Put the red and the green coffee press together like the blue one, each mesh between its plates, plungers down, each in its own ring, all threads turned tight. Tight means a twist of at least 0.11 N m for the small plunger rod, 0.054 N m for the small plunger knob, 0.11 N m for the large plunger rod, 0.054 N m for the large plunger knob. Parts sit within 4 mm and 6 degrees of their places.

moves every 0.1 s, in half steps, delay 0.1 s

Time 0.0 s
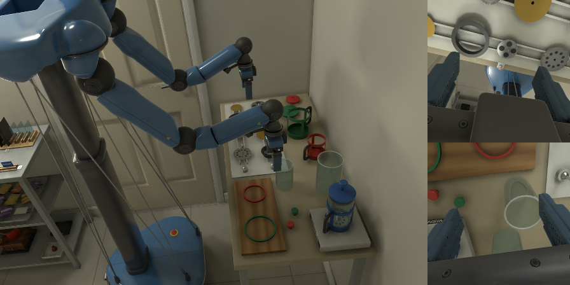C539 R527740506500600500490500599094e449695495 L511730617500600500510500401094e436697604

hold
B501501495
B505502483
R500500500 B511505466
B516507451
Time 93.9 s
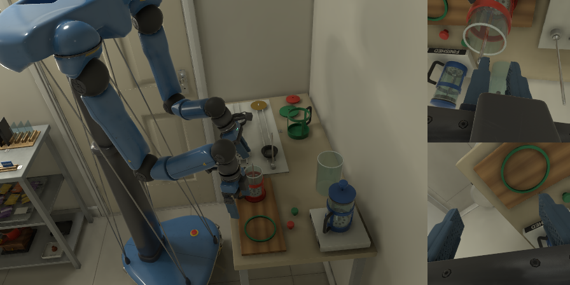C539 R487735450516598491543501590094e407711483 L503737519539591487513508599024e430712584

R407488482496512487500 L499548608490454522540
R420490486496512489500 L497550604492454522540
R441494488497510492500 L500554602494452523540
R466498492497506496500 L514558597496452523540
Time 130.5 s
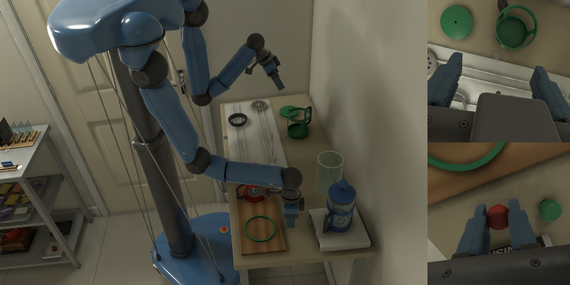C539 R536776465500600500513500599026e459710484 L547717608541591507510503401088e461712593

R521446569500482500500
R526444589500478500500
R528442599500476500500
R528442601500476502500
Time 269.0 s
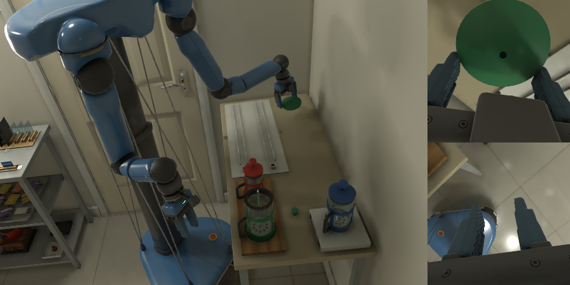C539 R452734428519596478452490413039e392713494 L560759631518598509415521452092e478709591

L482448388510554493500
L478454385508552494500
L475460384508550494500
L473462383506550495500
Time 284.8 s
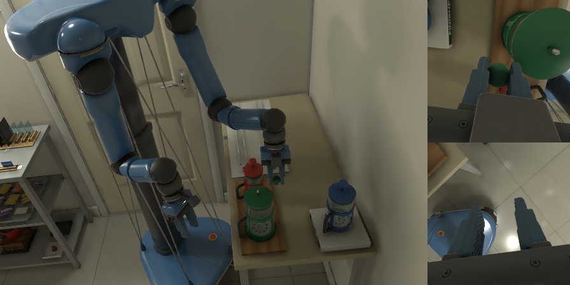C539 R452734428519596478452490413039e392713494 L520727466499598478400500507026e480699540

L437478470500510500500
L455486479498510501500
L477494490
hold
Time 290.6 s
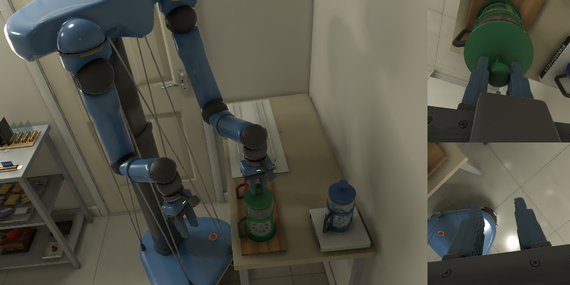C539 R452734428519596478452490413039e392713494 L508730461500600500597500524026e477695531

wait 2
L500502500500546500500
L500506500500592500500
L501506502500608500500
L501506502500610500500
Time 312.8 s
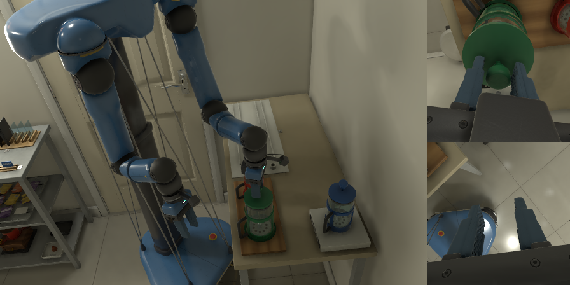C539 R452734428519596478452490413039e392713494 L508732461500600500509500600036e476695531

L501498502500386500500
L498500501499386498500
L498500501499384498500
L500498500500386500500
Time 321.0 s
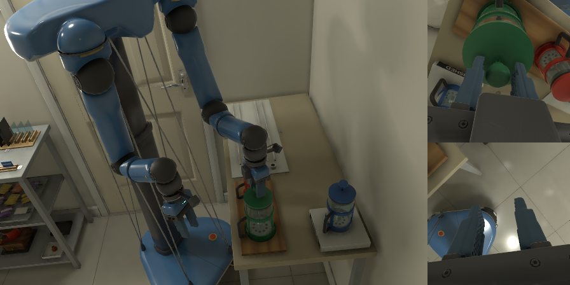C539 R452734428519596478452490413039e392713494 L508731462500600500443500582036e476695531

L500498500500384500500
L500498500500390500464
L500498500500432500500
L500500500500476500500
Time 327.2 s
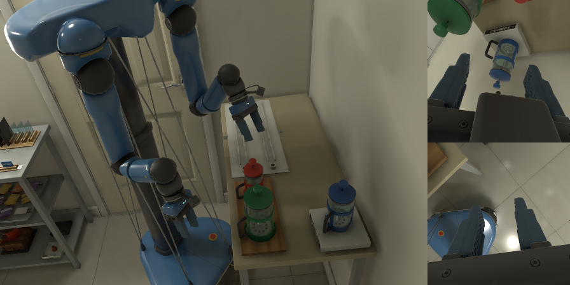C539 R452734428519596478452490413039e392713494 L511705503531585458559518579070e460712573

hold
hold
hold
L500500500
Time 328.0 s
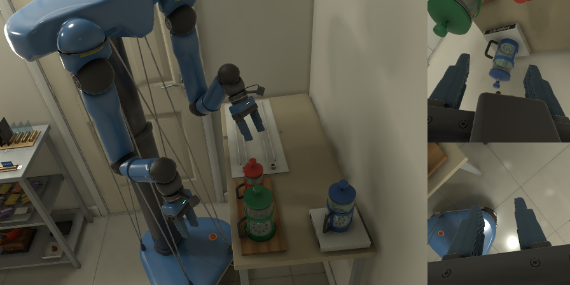C539 R452734428519596478452490413039e392713494 L512705504531585458559518579070e460712573

hold
hold
hold
hold
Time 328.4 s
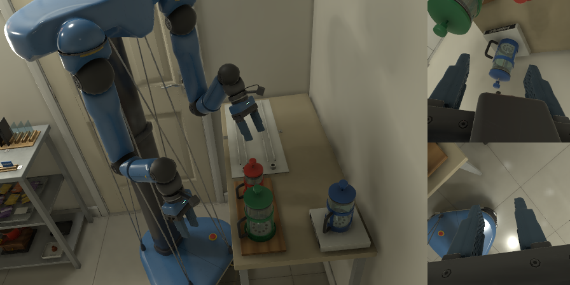C539 R452734428519596478452490413039e392713494 L512705504531585458559518579070e460712573

done
